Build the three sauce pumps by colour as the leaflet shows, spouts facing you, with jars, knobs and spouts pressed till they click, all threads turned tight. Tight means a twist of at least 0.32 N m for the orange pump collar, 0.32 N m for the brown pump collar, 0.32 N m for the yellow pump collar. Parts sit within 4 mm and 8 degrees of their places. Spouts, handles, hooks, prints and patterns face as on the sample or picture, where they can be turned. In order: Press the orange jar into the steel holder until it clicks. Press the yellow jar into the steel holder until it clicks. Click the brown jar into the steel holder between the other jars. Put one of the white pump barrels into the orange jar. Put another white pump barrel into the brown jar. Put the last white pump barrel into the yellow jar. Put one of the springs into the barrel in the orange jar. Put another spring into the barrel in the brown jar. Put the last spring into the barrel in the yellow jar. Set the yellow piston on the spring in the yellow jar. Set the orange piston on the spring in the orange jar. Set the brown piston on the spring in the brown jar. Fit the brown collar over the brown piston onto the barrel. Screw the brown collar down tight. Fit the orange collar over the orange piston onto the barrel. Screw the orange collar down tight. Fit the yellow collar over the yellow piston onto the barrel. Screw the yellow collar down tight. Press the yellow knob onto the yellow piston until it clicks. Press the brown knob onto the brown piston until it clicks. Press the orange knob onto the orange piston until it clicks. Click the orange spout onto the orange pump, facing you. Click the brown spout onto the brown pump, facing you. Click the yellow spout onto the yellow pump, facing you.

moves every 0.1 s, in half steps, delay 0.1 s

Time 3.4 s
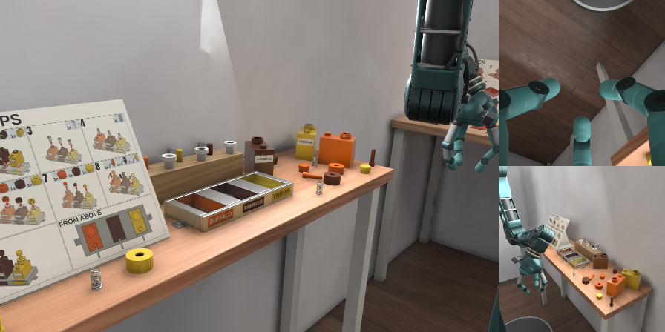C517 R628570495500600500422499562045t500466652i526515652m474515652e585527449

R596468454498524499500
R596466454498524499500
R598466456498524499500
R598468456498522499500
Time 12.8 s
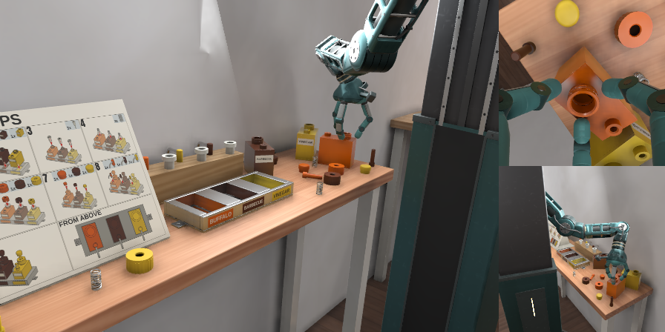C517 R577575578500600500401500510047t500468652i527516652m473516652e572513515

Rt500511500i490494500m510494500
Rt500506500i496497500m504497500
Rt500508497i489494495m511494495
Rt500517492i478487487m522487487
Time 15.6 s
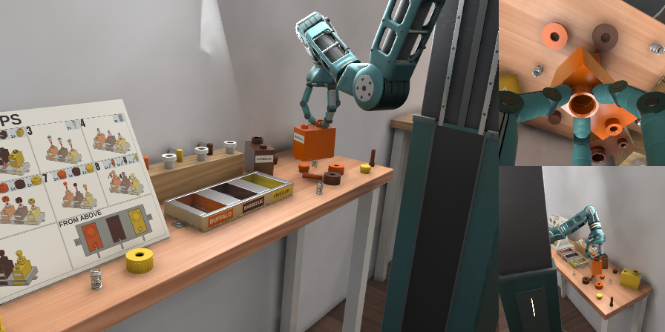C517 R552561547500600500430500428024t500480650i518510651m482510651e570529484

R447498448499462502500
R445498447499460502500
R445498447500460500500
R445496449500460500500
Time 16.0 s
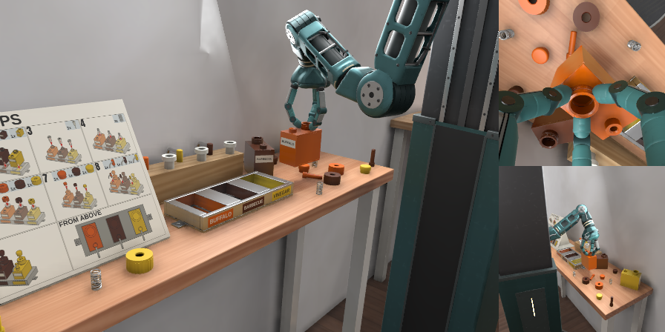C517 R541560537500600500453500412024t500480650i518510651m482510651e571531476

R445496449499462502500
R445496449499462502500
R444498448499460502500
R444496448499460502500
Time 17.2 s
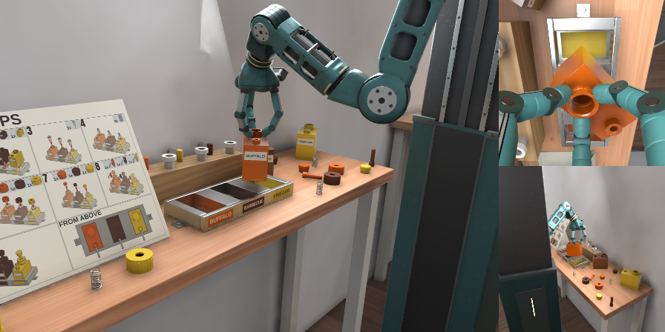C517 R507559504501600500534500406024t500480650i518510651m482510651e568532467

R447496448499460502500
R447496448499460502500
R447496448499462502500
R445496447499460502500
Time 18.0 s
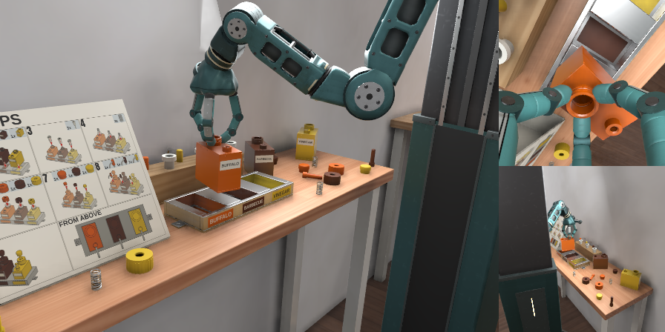C517 R485559483500600500580500439024t500480650i518510651m482510651e559530465

R461512461499462502500
R473520472499468502500
R486526485500480500500
R496522495500490500500
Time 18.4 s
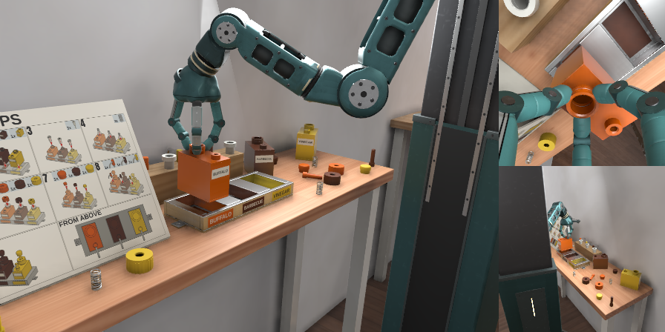C517 R478562476500600500592500460024t500480650i518510651m482510651e555529463

R500512500
hold
hold
R497502500497504498500
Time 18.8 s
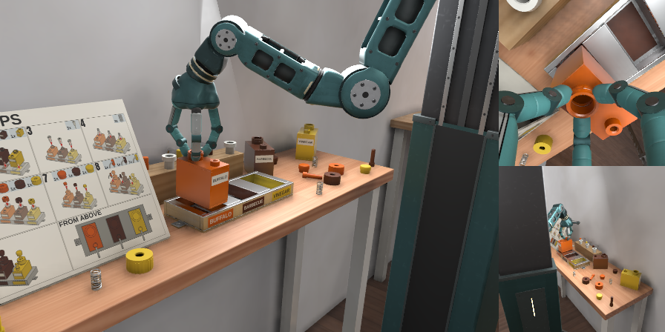C517 R477565475500600500593500463024t500480650i518510651m482510651e556529463

R493504500494508495500
hold
hold
hold
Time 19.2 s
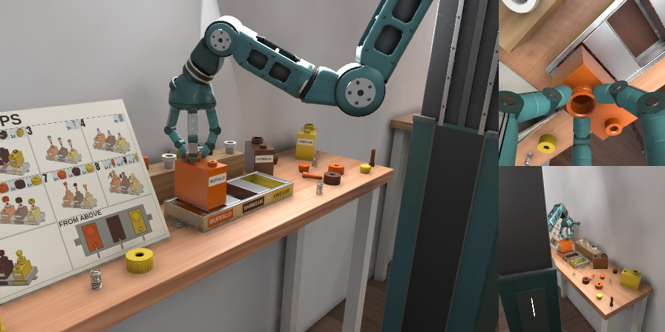C517 R476565475502600498591497460024t500480650i518510651m482510651e554528464

R501498498
hold
hold
R500502500
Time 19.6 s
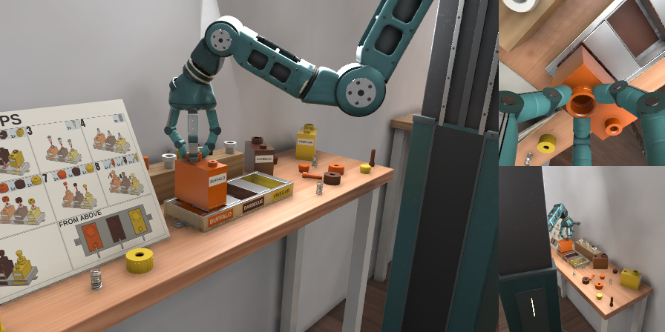C517 R476565475502600498591497460024t500480650i518510651m482510651e554528464

R499506502500500497500
R500510500
R500514500
R501526498
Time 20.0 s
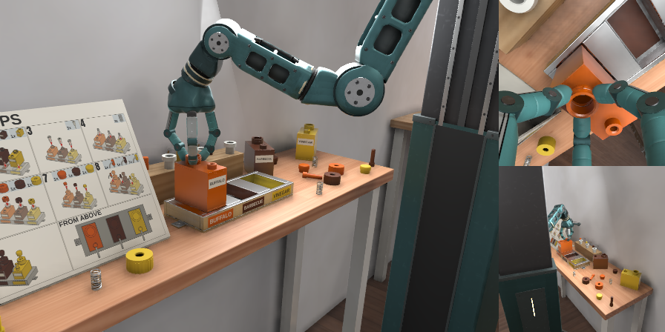C517 R476567475503600498591496460024t500480650i518510651m482510651e553528464

R502536501
R502530501
R500518500
hold
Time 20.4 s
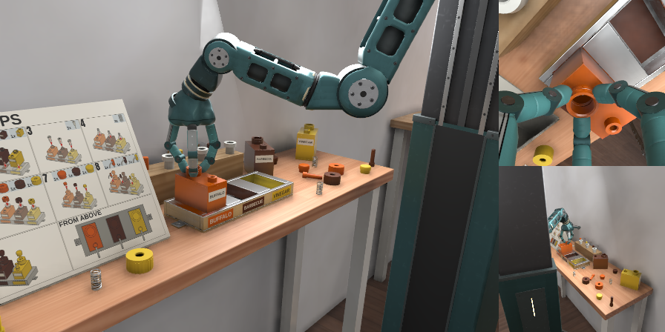C517 R476574475503600498591496460024t500480650i518510651m482510651e555529464

hold
hold
R500502500
hold
R501510498500500500500
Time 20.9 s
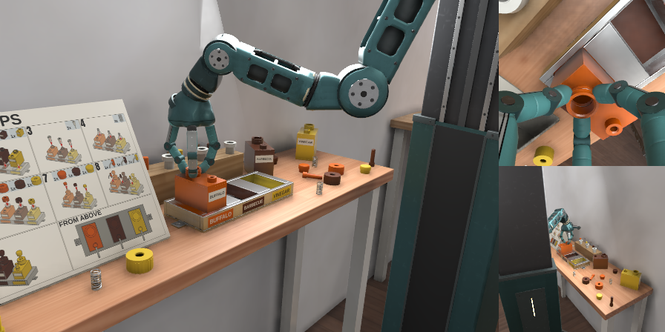C517 R476574475503600498591496460024t500480650i518510651m482510651e555529464

R504516498500500503500
R505524496
R506530495502500501500
R506534495
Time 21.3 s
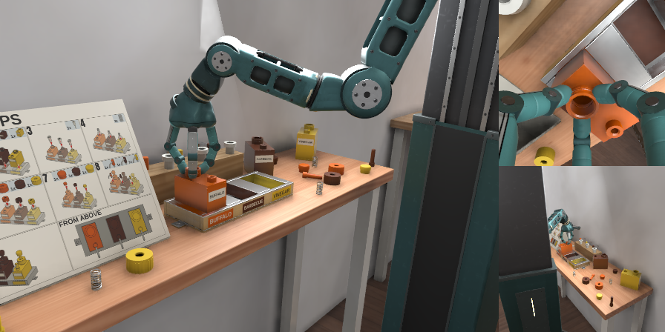C517 R476574476500600498591499460024t500480650i518510650m483510650e556529463

R506536495501500498500
hold
hold
R501518498t500521489i473484483m527485483
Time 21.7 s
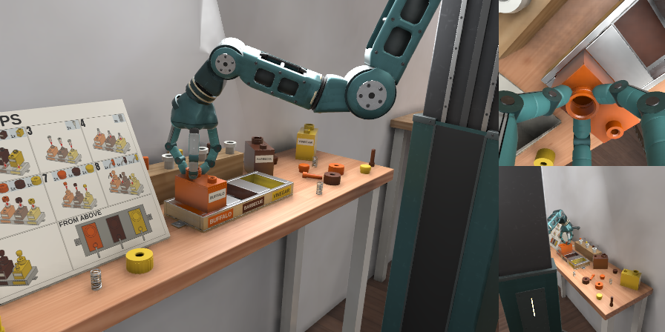C517 R476574475498600500592501460024t500480650i518510650m483510650e557529463

R500504500t500507497i490494496m510494496
R499502502t500499500i500500501m500500501
R500502500i501500500m499500500
Rt500498500m499500500
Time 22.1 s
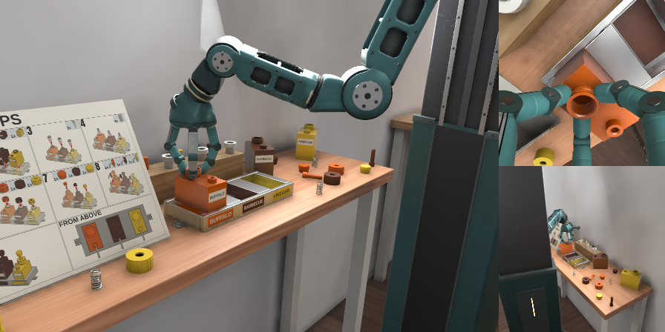C517 R476574475501600499592499460027t500479650i520511651m481511651e557529463

Rt500498500i501500499m499501499
Rt500495500i504502500m495503500
R500500500t500492501i507504501m493504501
R500484500t500491502
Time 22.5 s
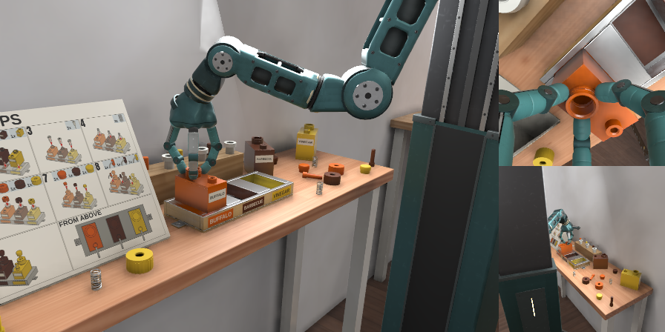C517 R476574475501600499592499460033t500476650i521512651m478512651e557529463

R500466503500502500500t500493502i505503501
R506456515500510500500t500498501i502501501m498501501
R517460530500520500500
R533472557500530500500
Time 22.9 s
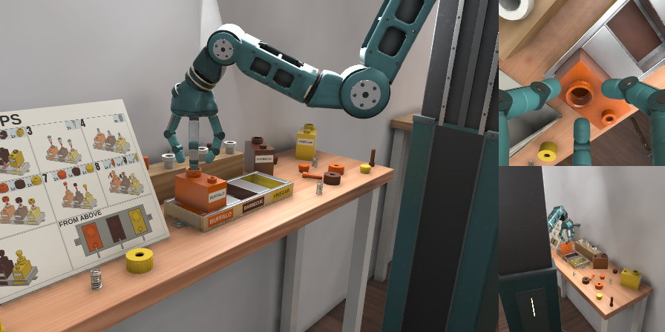C517 R477568477501600499590499456046t500468652i527516652m473515652e556529463

R546482582500534500500
R556492596500536500500
R558498600501536498500
R558502600501534498500
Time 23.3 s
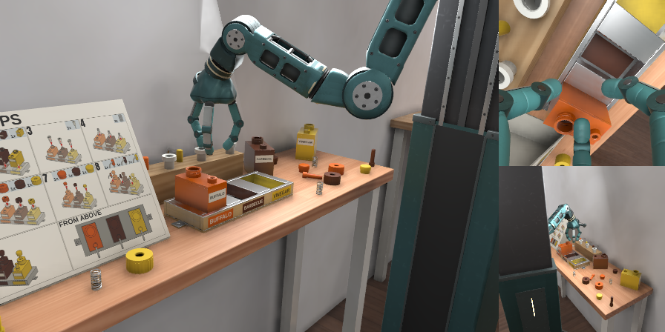C517 R487564494500600499577499436046t500468652i527516652m473516652e559530467

R558502600501534498500
R559500599503534500500
R559502599503534500500
R559502599501534498500
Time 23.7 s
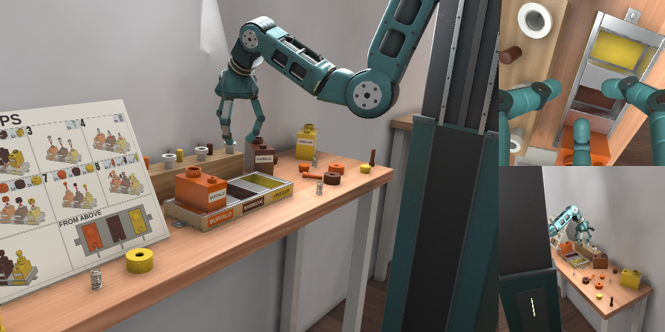C517 R498565514500600499559499419046t500468652i527516652m473516652e563530471

R559502599501534498500
R559500599501534498500
R560502600501532498500
R560500600502532501500
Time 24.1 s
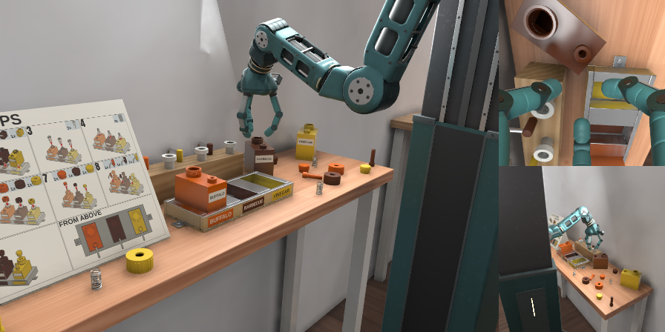C517 R510565535500600499537499407046t500468652i527516652m473516652e564530477

R562500598502532501500
R562500598501534498500
R560500597501532498500
R559500599501532498500
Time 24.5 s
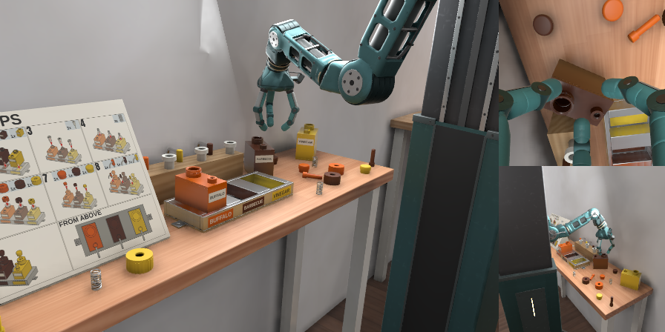C517 R523565555500600499515499401046t500468652i527516652m473516652e563527487

R562500598503532500500
R563498597503532500500
R563500597501530498500
R563500597501530498500
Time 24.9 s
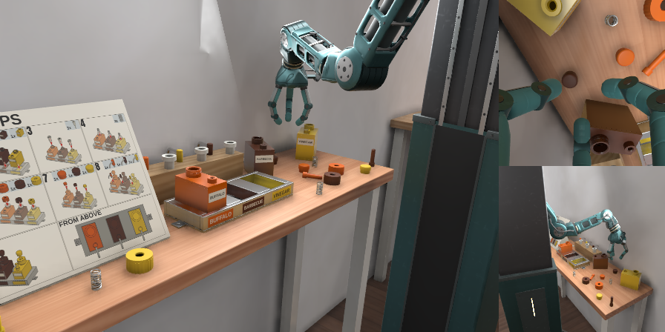C517 R535565576500600499492499400046t500468652i527516652m473516652e563522499

R564500595500530500500
R562504594502532501500
R559508589503530500500
R547516565501526498500
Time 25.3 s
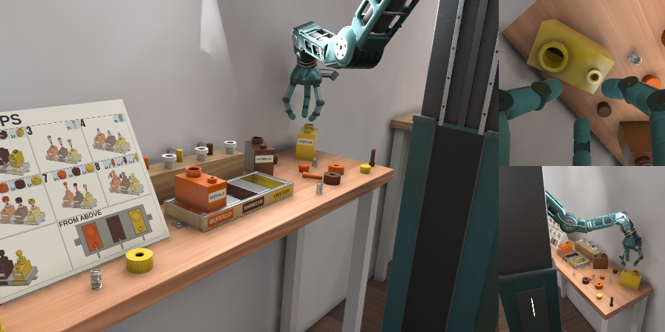C517 R548566595499600499471498404046t500468652i527516652m473516652e564512515

R529520542501520498500
R512516517
R504506505503504500500
hold
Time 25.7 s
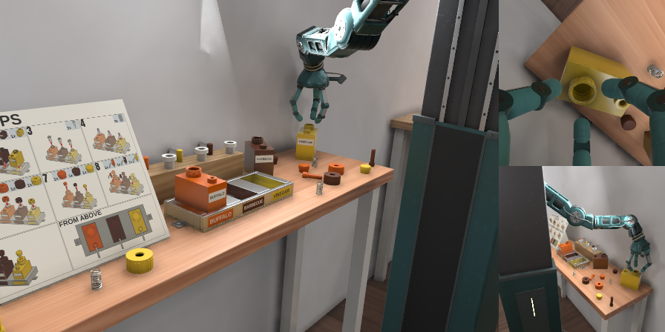C517 R553569603500600499460499408046t500468652i527516652m473516652e565502525

hold
R497510498
R496520499
R496522499
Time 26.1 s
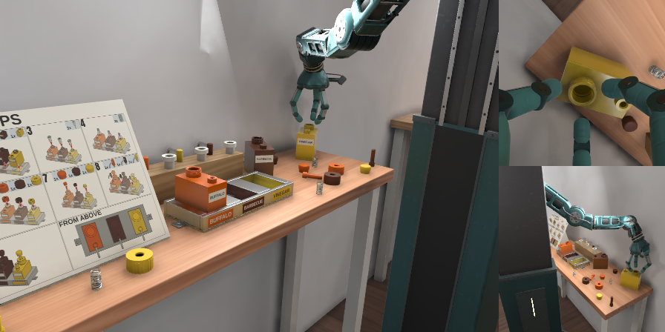C517 R553570603500600500460500409046t500468652i527516652m473516652e565502524

R498520499
R500518500
R501514498
R500506500
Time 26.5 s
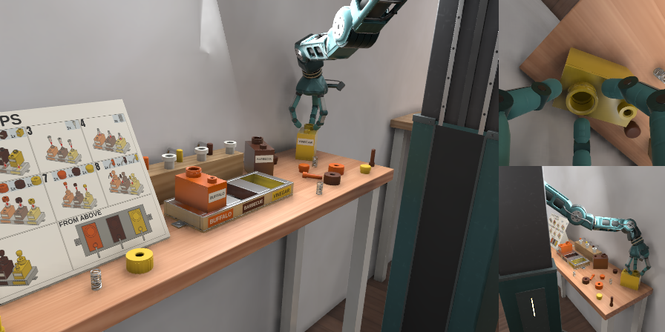C517 R553574603500600500460500408046t500468652i527516652m473516652e564501525

hold
R500500500
hold
Rt500503500i498499500m502499500
Rt500508500i493496500m507496500
Rt500512500i490494500m510494500
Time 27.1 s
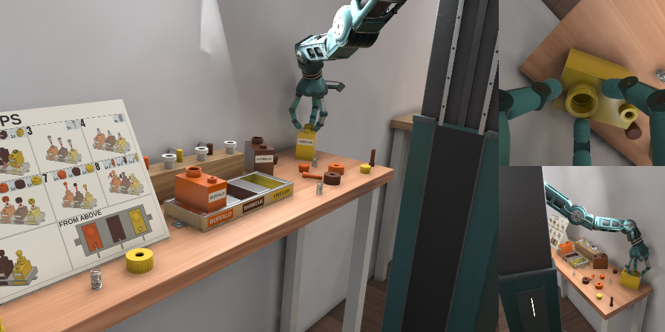C517 R553575603500600500460500408046t500469652i527515652m473516652e564501526

Rt500502499i496498498m505497498
Rt500500498i497498497m505497497
Rt500503497i493496496m508495496
Rt500510498i489494497m511494497
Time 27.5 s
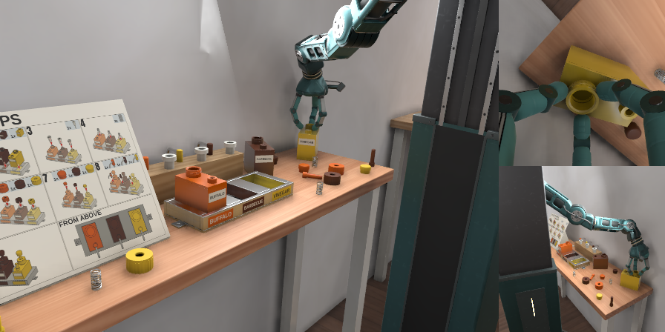C517 R553575603500600500460500409032t500475651i521512651m480512651e564501526

Rt500510498i489493497m510494497
Rt500510497i488493496
Rt500510496i487492494m509495496
Rt500511495i486492493m510494495
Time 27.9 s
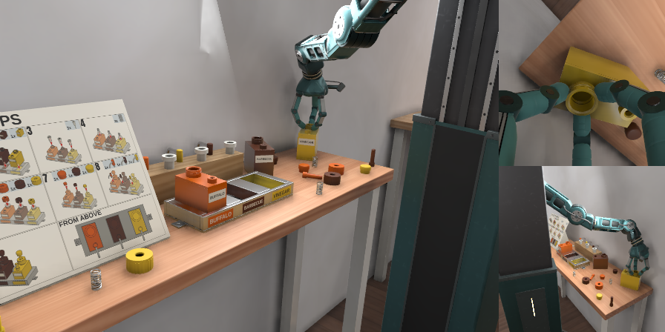C517 R553575603500600500460500408026t500477652i519511652m484509651e564501526

R500496500t500512495i485491492m511494494
R500482500500498500500t500513495i484491492m512493494
R500464497500494500500i483490491m513493493
R496452482502488501500t500514494m514492492
R488450459500482500500t500515494i481489490m515491492
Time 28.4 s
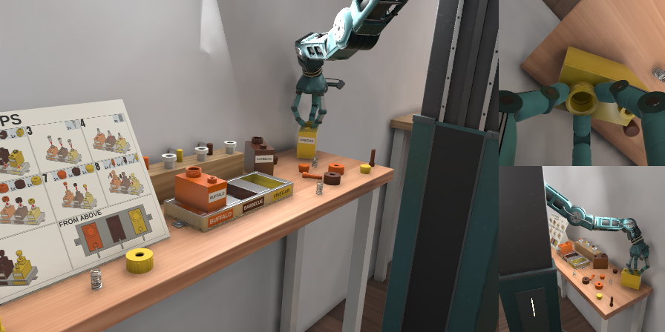C517 R552572603500600500461500408026t500477652i519511652m484509651e564502524

R480456430500476500500t500516493i480488489m516491491
R475460409500472500500i479488488m517490490
R475472396497470500500t500517492i478487487m518490489
R474478394497470500500t500518492i477487487m519489489
